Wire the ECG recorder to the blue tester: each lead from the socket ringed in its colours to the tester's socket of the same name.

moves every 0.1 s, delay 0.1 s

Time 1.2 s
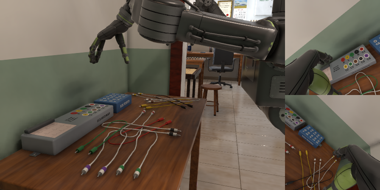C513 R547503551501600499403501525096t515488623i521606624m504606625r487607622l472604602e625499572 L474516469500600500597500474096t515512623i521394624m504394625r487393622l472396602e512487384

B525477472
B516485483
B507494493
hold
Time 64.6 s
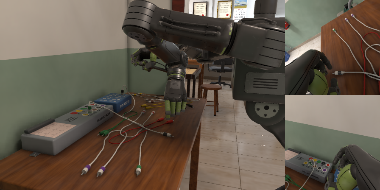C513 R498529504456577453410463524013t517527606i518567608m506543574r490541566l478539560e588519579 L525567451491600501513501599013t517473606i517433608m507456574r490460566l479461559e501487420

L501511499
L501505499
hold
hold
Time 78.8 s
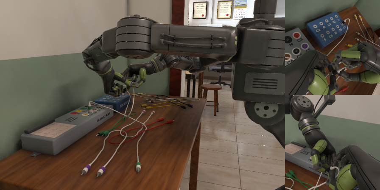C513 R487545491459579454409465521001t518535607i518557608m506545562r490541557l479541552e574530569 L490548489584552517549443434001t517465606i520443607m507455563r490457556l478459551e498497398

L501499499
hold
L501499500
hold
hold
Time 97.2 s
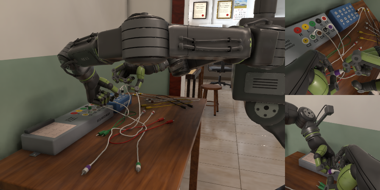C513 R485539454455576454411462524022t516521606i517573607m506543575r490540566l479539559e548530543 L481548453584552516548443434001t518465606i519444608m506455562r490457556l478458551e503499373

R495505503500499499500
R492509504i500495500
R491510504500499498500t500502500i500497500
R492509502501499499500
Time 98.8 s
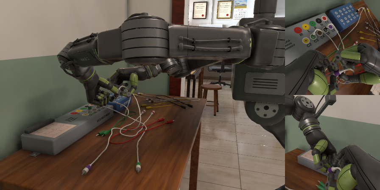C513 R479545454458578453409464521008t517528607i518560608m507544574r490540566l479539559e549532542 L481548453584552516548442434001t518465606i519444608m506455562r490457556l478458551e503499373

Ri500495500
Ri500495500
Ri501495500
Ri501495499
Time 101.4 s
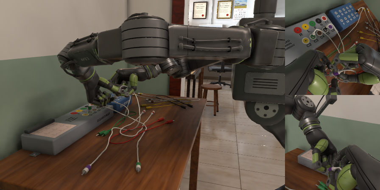C513 R479546453458578453409464521001t517534607i519555610m507545563r490543556l478542551e549533542 L481548453584552516548443434014t518474607i518432607m506456569r490460561l478460555e503499373

L500498500r500500502l500500502
L498498500r500500502
L495496498m500500501r500500502
L490493495499500501500r500500502
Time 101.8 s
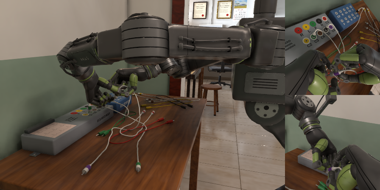C513 R479546453458578453409464521001t517534607i519555610m507545563r490543556l478542551e549533542 L481547453584552516548443434013t518473606i517433607m506457574r490460564l478461559e503499373

R500498503501500499500 L489489492499500505500
R498497508504499498500 L493486490498500510500
R494494515508497497500e496478510 L502483488496500516500
R490491523513495495500 L513482488495499523500
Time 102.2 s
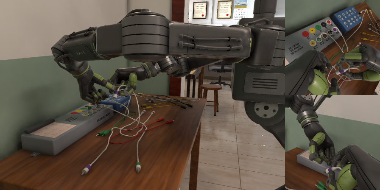C513 R478546455459580455409464520001t517534607i519555610m507545563r490543556l478542551e548531543 L476544450580558516552445435013t518473606i517433607m506457574r490460566l479461559e504496372

R486489531517493492500 L522482488494499527500e524476463
R483488538521492490500 L527481488493499529500e526477465
R482489541522491490500 L528482488493499530500e526482469
R481494542521491491500 L528483488494499530500e526486472
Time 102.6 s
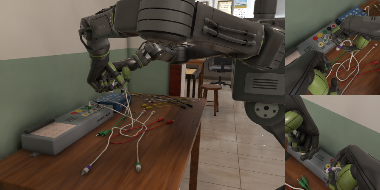C513 R473543468472592473404472503001t517534607i519555610m507545563r490543556l478542551e547515548 L483538444552585510571463440013t518473606i517433607m506457574r490460566l479461559e513486357

R481501541519492491500 L527485489494499528500
R482507541518493492500 L525487491494499525500
R484511537515494494500 L520489493495500519500
R487515532512495495500 L513492496497500513500
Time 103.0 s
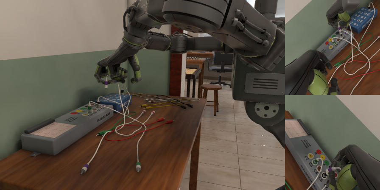C513 R465543486486599499402486485001t517534607i519555610m507545563r490543556l478542551e546504549 L492532438513599503582491444013t518473606i517433607m506457574r490460566l479461559e523482348

R490519524509497496500 L507495498498500507500
R494521515506498498500 L504498499
R498520508504499499500
R500517503 L502499501500500500500
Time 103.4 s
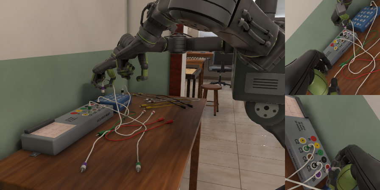C513 R460551497492599512403495478001t517534607i519555610m507545563r490543556l478542551e545505548 L495530437500600500583500444013t518473606i517433607m506457574r490460566l479461559e525482346

R501514501500500501500 L501499501
R502510500
R502504501
hold
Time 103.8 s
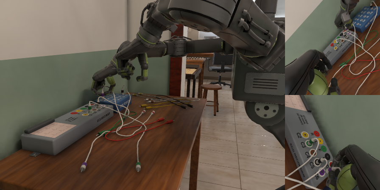C513 R459558498492599513403495478001t517534607i519555610m507545563r490543556l478542551e546508548 L495530437500600500583500444013t518473606i517433607m506457574r490460566l479461559e525482346

hold
R501499500
hold
hold
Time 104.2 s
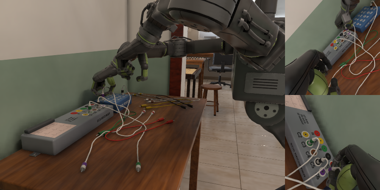C513 R460558498492599513403495478001t517534607i519555610m507545563r490543556l478542551e546509548 L495531437500600500583500444013t518473606i517433607m506457574r490460566l479461559e525482346

hold
L502499500
hold
L502499501
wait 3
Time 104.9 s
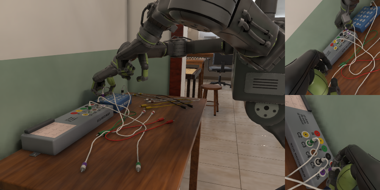C513 R460558498492599513403495478001t517534607i519555610m507545563r490543556l478542551e546509548 L495531437500600500583500444013t518473606i517433607m506457574r490460566l479461559e525482346

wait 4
R500501502498500501500
R499503502497500501500
R499505503496500501500
R499506503496500502500
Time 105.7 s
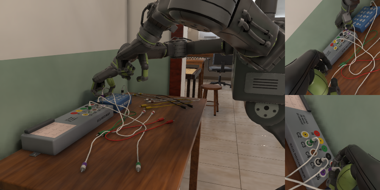C513 R459559498491599510403493478001t517534607i519555610m507545563r490543556l478542551e546510549 L495531437500600500583500444013t518473606i517433607m506457574r490460566l479461559e525482346

R500506502497500502500
R501505500
R501504500
R501503501
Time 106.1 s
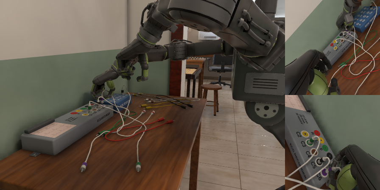C513 R458562499489599507403491478001t517534607i519555610m507545563r490543556l478542551e547512550 L495531437500600500583500444013t518473606i517433607m506457574r490460566l479461559e525482346

R501502501
hold
hold
R501503501
R501506501
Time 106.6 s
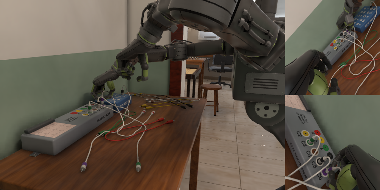C513 R459563499489599507403491478001t517534607i519555610m507545563r490543556l478542551e547513550 L495531437500600500583500444013t518473606i517433607m506457574r490460566l479461559e525482346

R501508501
R501509500
R502510500
R502512501
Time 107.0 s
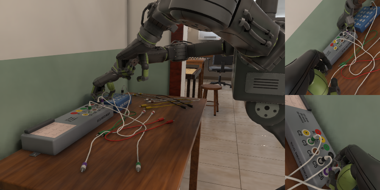C513 R458564499489599506403490478001t517534607i519555610m507545563r490543556l478542551e547514550 L495531437500600500583500444013t518473606i517433607m506457574r490460566l479461559e525482346

R501514501
R501516502
R502515501
R502518501
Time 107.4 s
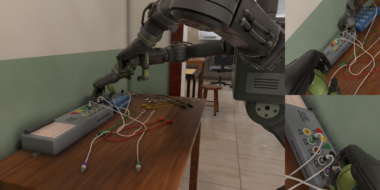C513 R459566499488599506403490478001t517534606i519555610m507545563r490543556l478542551e547515549 L496530437500600500583500444013t518473606i517433607m506457574r490460566l479461559e525482346

R502518501
R502518501
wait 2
R502510501t503517493i504479488m500499501r500500501 L496503495500499500500
R501504501t502503508i500495506m500499505r500499502l501498502 L492508488500497499500
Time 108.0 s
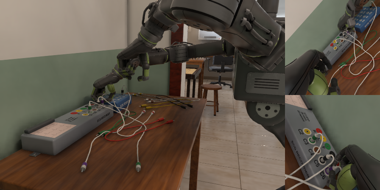C513 R459566499487599506403489478001t517534605i519556609m507545563r490543556l478542551e548515549 L496530437500600500583501444013t518473606i517433607m506457574r490460566l479461559e525482346

R501503501501500498500t499483517i497519514m500497508r500499505l500499504 L487515477500495499500
R502504501t497473516i497534514m499500507r500498505l500498505 L483520467501493499500
Rt498469510i497535508m499500508 L479523457502491499500
Rt496468505i499519502r500500502l500500502 L477525451502489499500
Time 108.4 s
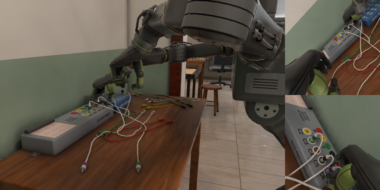C513 R458565499489599506403491478015t517527619i516573624m507543570r490542560l478540555e547515549 L490537427501600501587500450013t518473606i517433607m506457574r490460566l479461559e530489339

Rt498470501i500505500m500500503r500500502l501500502 L476525449502489499500
R504509503t500472498r500500502 L475526451502489499500
R504509503t501476497i500499500r500500502l501500502 L476530454501489500500
R504508502t503481497r500500502l500500502 L478534457501490500500
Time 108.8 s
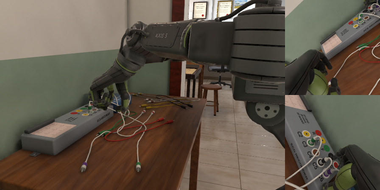C513 R458563498490599507403491478047t513505625i515591626m506544575r490541563l479539558e547514549 L479548406503600506593499464013t518473606i517433607m506457574r490460566l479461559e543500330

R503497499t502494498 L483536464501492500500
R503494498t501513503i501488501m500500498r500499501l501500500 L488536472501494500500
R503490497t501533503i502474498m500500497r500500498l501500497 L494531483
R503488497t501546499i503463493m500500497r500500497 L498525491500498501500
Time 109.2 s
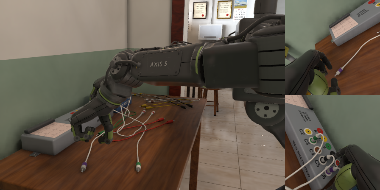C513 R459565498490599507403492478060t516491623i515588626m506544574r490541565l479539559e547514549 L471564390503600508597499476013t518473606i517433607m506457574r490460566l479461559e548503328

R503486496i502474494m500500497r500500497 L500517497
R504483495t501521495i501490489m500500497r500500497l500500498 L500510500
R505480495t499473501i497537504m500500502r500500502l500500502 L501504501
R506479496m500500502r500500502l500500502
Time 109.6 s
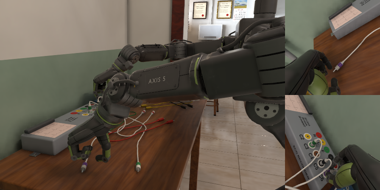C513 R460560496490599507403491478000t516535622i518554619m506544571r490541562l479539556e547512549 L470572388502600508597500478013t518473606i517433607m506457574r490460566l479461559e548504328

R506478495i498530505m500500502l500499502
R506478495t500491498i500503496m500500502r500500503l500500502e498487499
R506478495499500500500t501505492i501488483e499487500
R508479496498501501500t501510483i501487483e501488503
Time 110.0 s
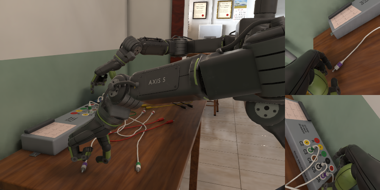C513 R462550494490599507403491478047t515505625i515590624m506544573r490541564l479539558e547507550 L470572388502600508597500478013t518473606i517433607m506457574r490460566l479461559e548503328

R514479500495503502500t500509484i501490488e507495510
R523480505490505504500t500509489i502490497e516501522 Le500500500
R532479511484507507500t501510496i501494499
R542484516479509509500t501510499i501495500
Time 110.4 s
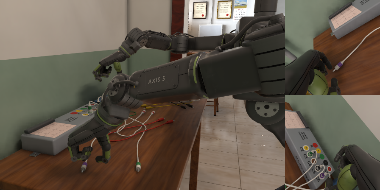C513 R468541493486599499402486483027t516517608i516574608m506544574r490541566l479539560e550504555 L470572388502600508597500478013t518473606i517433607m506457574r490460566l479461559e547503329

R547481518475511511500t500502500i500496500
R549484519474511511500t500499500
R545485517477510510500t500499500
R538488513480509509500t500503500
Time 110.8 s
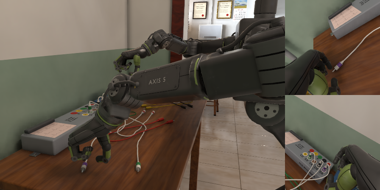C513 R486534499469590470405469506017t517523607i517568608m506544574r490541566l479539560e571513573 L470572388502600508597500478013t518473606i517433607m506457574r490460566l479461559e548504328

R527492509485506506500t500501500i500499500
R517495506490504503500t500504498i501495498m500500499r500500499l500500499
R508497503495502502500t500502500i500499500m500499500l501500500
R503499502t500504499i500497499m500500499l500500499
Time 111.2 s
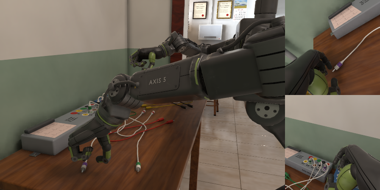C513 R497530503457578455410464523014t517525606i517566608m506544574r490541566l479539560e586518579 L470572388502600508597500478013t518473606i517433607m506457574r490460566l479461559e548504328

Rt500500501i499502501m500500501l500500501
Ri500502500
R501499500r500500501
hold
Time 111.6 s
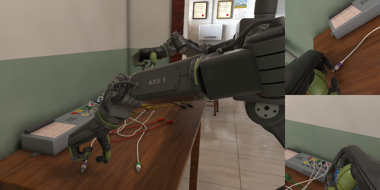C513 R498530503456577454410463524012t517527607i517566608m506543574r490541566l478539560e588519579 L470573388502600508597500478013t518473606i517433607m506457574r490460566l479461559e547504329

hold
L500498500
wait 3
L498501502500497500500
L496502503500494500500
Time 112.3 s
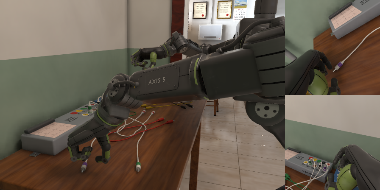C513 R498530503456577454410463524013t517527607i518567607m506543575r490541566l478539560e588519579 L470572388502600508597500478013t518473606i517433607m506457574r490460566l479461559e547504329

L493505504500490500500
L491507504500486501500
L490507505500485501500
L491507505500486500500
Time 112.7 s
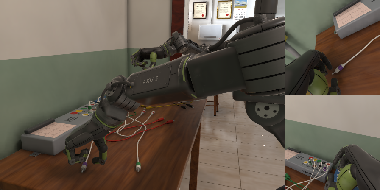C513 R498530503456577454410463524013t517527607i518567607m506543575r490541566l478539560e588519579 L467575389501600508600500492013t518473606i517433607m506457574r490460566l479461559e542503331

L494508504500490500500
L497510502500494500500
L499508501500497500500
L501505501
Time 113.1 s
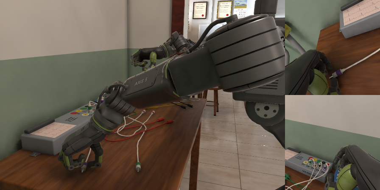C513 R498530503456577454410463524013t517527607i518567607m506543575r490541566l478539560e588519579 L463579391500600509600499508013t518473606i517433607m506457574r490460566l479461559e536502334

hold
L501500500
hold
hold
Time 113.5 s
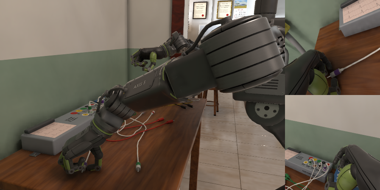C513 R498530503456577454410463524013t517527607i518567607m506543575r490541566l478539560e588519579 L463581391500600509600500508013t518473606i518434608m506457574r490460566l479461559e535503335

hold
Li500500501
L501500500
hold
L501501500
hold
Lt500495500i500505501
Li500505500
hold
Lt500498500i501505500
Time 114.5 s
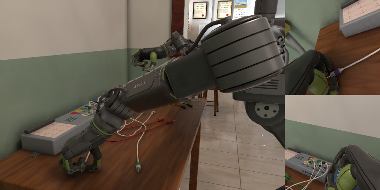C513 R498530503456577454410463524013t517527607i518567607m506543575r490541566l478539560e588519579 L463581391499600509600500508007t518469606i518438608m506457574r490460566l479461559e535503335

hold
Lt500498500i501504500
Lt500497500i500504500
Lt500497500i500504500
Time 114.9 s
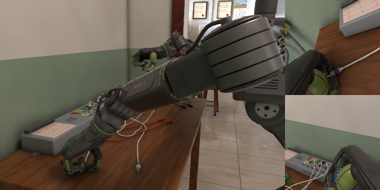C513 R498530503456577454410463524013t517527607i518567607m506543575r490541566l478539560e588519579 L463581391499600509600500508003t518467606i519442607m506457574r490460566l479461559e535503335

Lt500499499i500502499m500500499
Lt501496497i501505497m500500497r500500497l500500498
Lt501492495i502508495l501500497
Lt501493496i501507496m500500497r500500497
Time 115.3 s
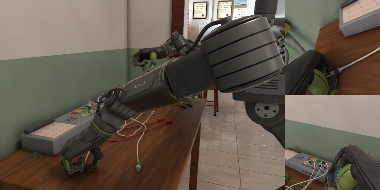C513 R498530503456577454410463524013t517527607i518567607m506543575r490541566l478539560e588519579 L463581391500600509600500508001t518466605i519443607m506457572r490460564l478461558e535503335

Lt500492497i501508497m500500497r500500497l501499497
Lm500500497r500500497
L501501500m500500497r500500497l500500498
Lm500500497r500500497l500500498
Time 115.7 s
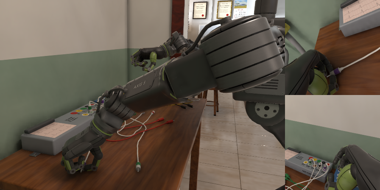C513 R498530503456577454410463524013t517527607i518567607m506543575r490541566l478539560e588519579 L463581391500600509600500508000t517465605i519444607m506457569r490460560l479460555e535503335

hold
Lt501492496m500500497r500499498l500499498
hold
Rt500494500i499506500 L502501500
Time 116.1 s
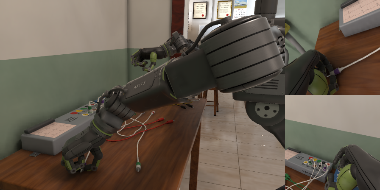C513 R498530503456577454410463524013t517527607i518567607m506543575r490541566l478539560e588519579 L463581391499600509600500508000t517465605i519444607m506457565r491459558l479459552e535503335

L502498500m500499498r499499499l500499499
L501494501
Ri500501500 L501487502
L502480505501501500500m500499499r500499499
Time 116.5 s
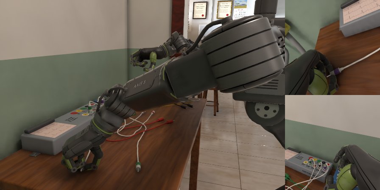C513 R498530503456577454410463524022t517521607i517573607m506543575r490541566l478539560e588519579 L463580391500600509600499508001t517465605i519443607m506456563r490458557l478458551e535503335

L505476515503504498500
L507473526506507495500
L509471539509511493500
L512472550511514491500
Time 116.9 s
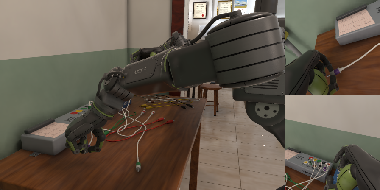C513 R498530503456577454410463524022t517521607i517572607m506543575r490541566l478539560e588519579 L466570399505599515600494501001t517465605i519443607m506455562r490458556l478458551e536501334

L514474556512515490500e479488516
L514477559512516489500
L514482561512516488500
L515488562512517486500
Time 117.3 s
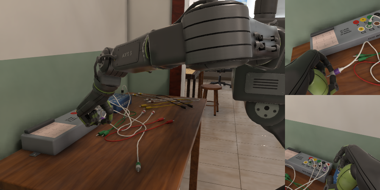C513 R498530503456577454410463524022t517521607i517572607m506543575r490541566l478539560e588519579 L472559423525593528595481476001t517465605i519443607m506455562r490458556l478458551e528497340

L515492562511517486500
L515495563510517485500
R500501497e497498499 L516495564509517485500t501493497i502509495r500499500e467506546
R499504493 L516493564509516484500e469508551
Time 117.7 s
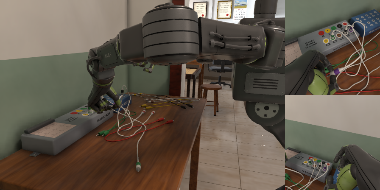C513 R498530503456577454410463524022t517521607i517572607m506543575r490541566l478539560e587519579 L479556451552580531580467449001t517465605i519443607m506455562r490458556l478458551e513496355

R497509486 L515489563507516484500
R495513481500500501500 L515488562506516484500
R493515478 L514487557505514485500
R494515478499500501500 L513489548504512487500
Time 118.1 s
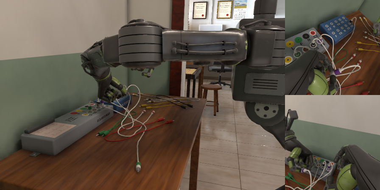C513 R496534497456577454410463524022t517521607i517572607m506543575r490541566l478539560e582522577 L486551477576562522555457429001t517465606i519444607m506455562r490457556l478458551e501501379

R496511483 L510492534503509491500e494508543
R498506489500500501500 L507495521502506494500e499503527
L504496509
R500499497
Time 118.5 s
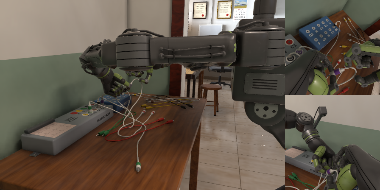C513 R494539491455576453411462524022t517521607i517572607m506543575r490541566l478539560e577528572 L490548490585551514540453421001t517465606i519444607m506455562r490457556l478458551e498505398

hold
hold
R501499500
hold
hold
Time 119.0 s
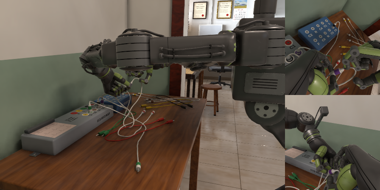C513 R494539490455576453411462524022t517521607i517572607m506543575r490541566l478539560e577528572 L490548490585551514541453421001t517465606i519444607m506455562r490457556l478458551e498505399

L500499499
hold
L501499499
hold
hold
